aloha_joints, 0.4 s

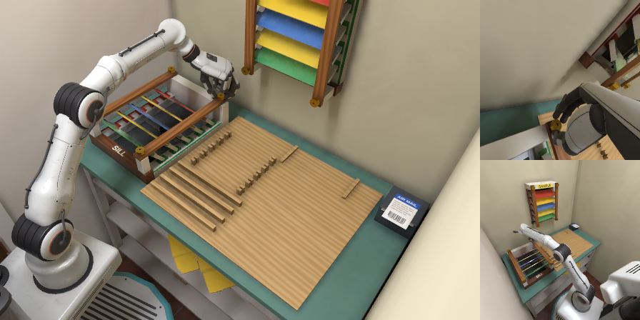R joints 2 36 60 -60 78 48, 802 -149 150, 4 -6 -100, 47 -88 7, 23, tips 18 45 175, 35 88 177, 9 91 177, -14 61 79, -31 60 72. Torso joints 347. Base. Camera -260 -710 1034, 64 28 -72, 42 -91 2
[0.042, 0.622, 1.044, -1.050, 1.362, 0.834, 0.17, 0.018, 0.045, 0.175, 0.035, 0.088, 0.177, 0.009, 0.091, 0.177, -0.014, 0.061, 0.079, -0.031, 0.060, 0.072, 0.347, 0.000, 0.000, 0.000]

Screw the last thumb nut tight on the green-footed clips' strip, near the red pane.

[0.042, 0.623, 1.043, -1.051, 1.364, 0.833, 0.27, 0.021, 0.037, 0.176, 0.034, 0.096, 0.178, 0.009, 0.095, 0.178, -0.014, 0.058, 0.090, -0.031, 0.056, 0.079, 0.347, 0.000, 0.000, 0.000]
